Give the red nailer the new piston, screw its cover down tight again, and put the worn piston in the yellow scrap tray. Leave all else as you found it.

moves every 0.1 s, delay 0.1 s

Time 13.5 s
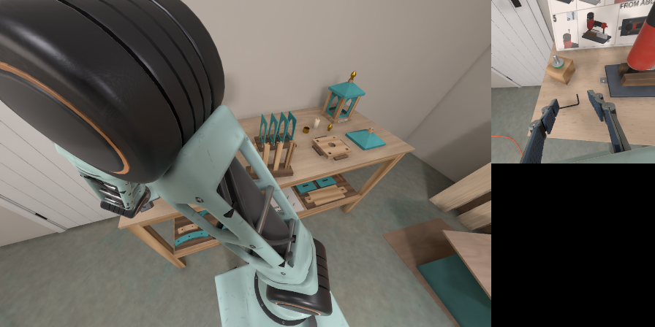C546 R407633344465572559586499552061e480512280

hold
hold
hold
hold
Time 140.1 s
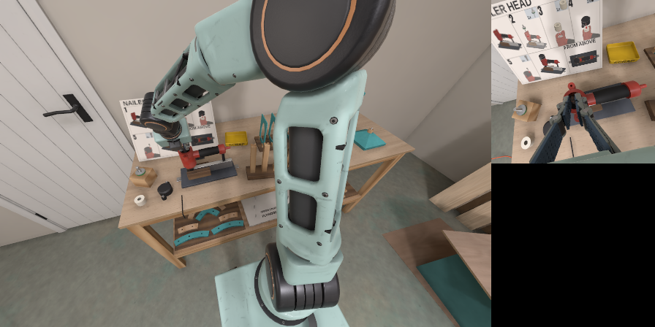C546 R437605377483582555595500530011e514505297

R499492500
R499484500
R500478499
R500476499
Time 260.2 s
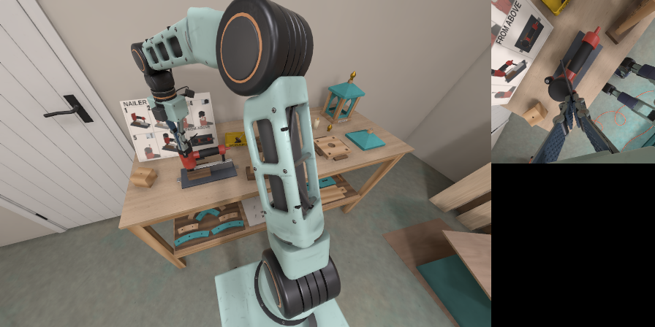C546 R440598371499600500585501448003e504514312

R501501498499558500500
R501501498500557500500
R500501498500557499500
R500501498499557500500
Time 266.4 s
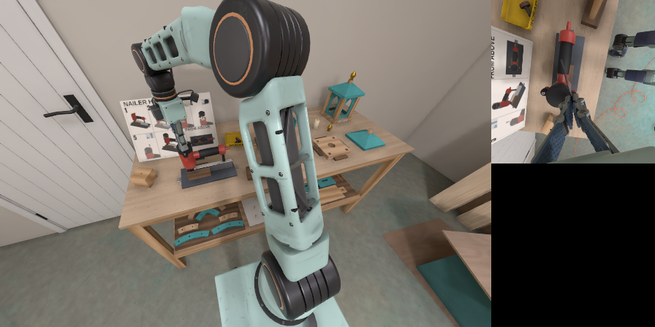C546 R441598371499600500565500424003e502513311

R500501498499557500500
R500501498499557500500
R499501497499557500500
R499501498499557500500
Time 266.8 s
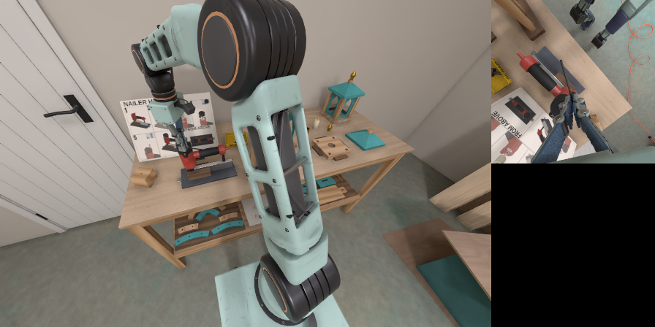C546 R441599370499600500471500404003e500512307

R498501498499557500500
R498501498499558500500
R498501498499558500500
R498501499499557500500
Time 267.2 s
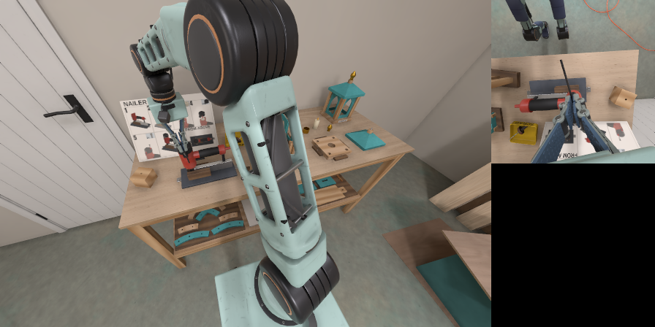C546 R440599370499600500412499452003e497512304

R497501499499558500500
R497501500499558500500
R497501500499557500500
R498501500500557500500
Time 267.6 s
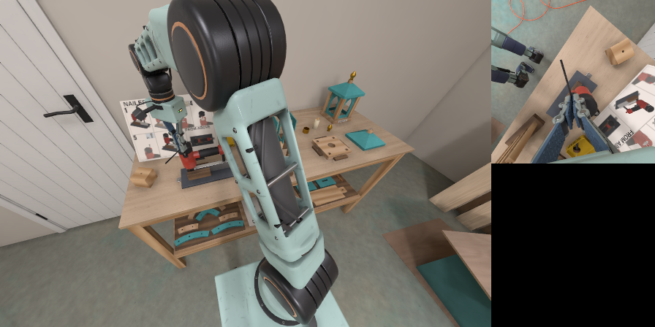C546 R439599370500600500412500547003e494512302

R498501501500557500500
R498501501499558500500
R499501501499559500500
R499501501500554500500
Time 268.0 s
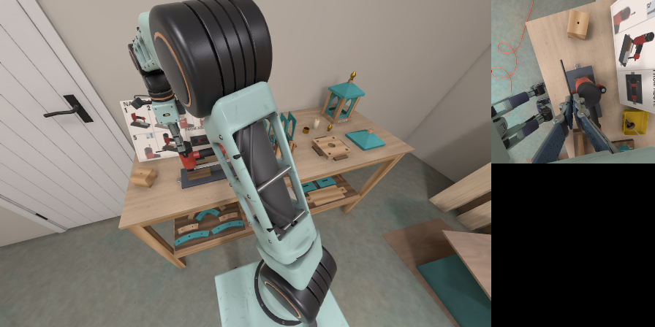C546 R439599370500600499469500595003e490513301

R499499501500532500500
R499496500500511500500
R499495500
R499495499500496501500
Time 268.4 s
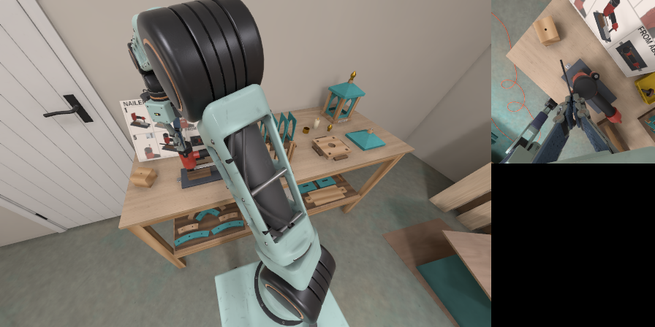C546 R439598370500600499521500598003e489513300

R501498500500475501500
R502499500500453500500
R501500499500444500500
R501501498500442500500
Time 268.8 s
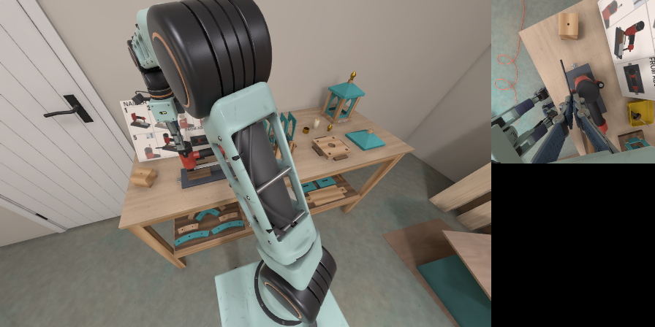C546 R439597370500600499473500596003e490512300

R502500498501443500500
R502500499501442500500
R501500499500443500500
R501500500500442500500
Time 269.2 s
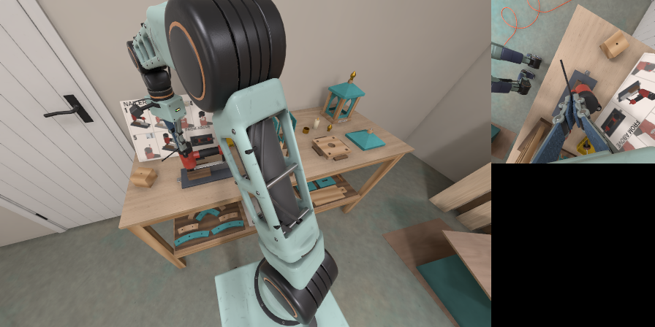C546 R440597370500600500409500541003e494512302

R502500500500443500500
R502500500500443500500
R502500501500442500500
R502500501500442500500
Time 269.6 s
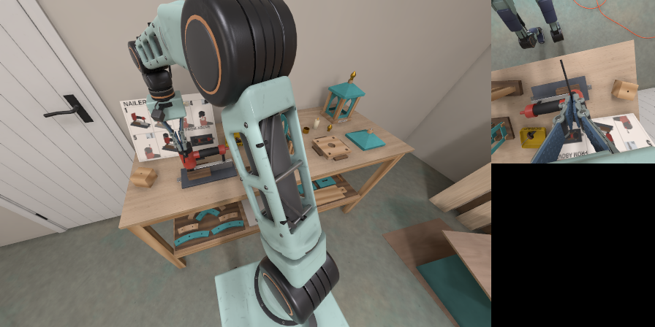C546 R440597370500600500410500456003e497512304

R502501501500442500500
R501501502500442500500
R500500502500442500500
R500500502500443500500
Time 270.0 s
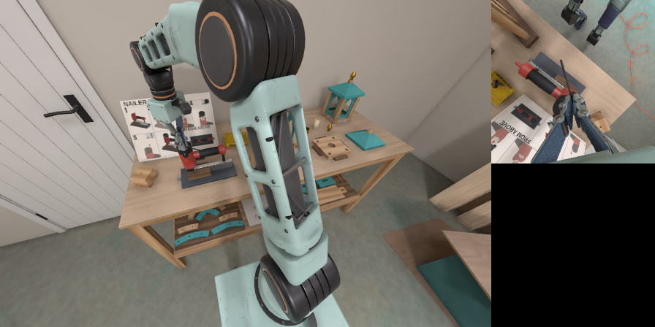C546 R441597370500600500479500402003e500512307

R500500502500443500500
R499500502500443501500
R499500502500442501500
R499500501501442500500
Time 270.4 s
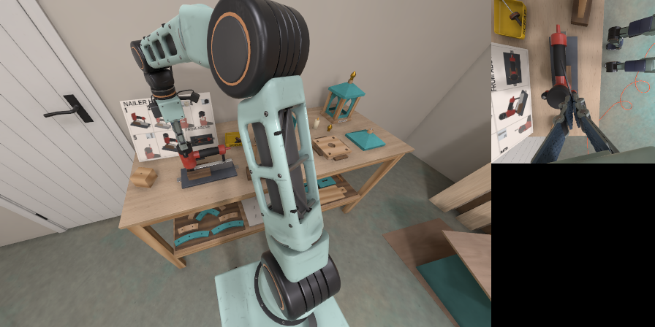C546 R441597371499600499561500421003e502513310

R498501501501443500500
R498501500500442500500
R498500500500442500500
R498500500500446501500
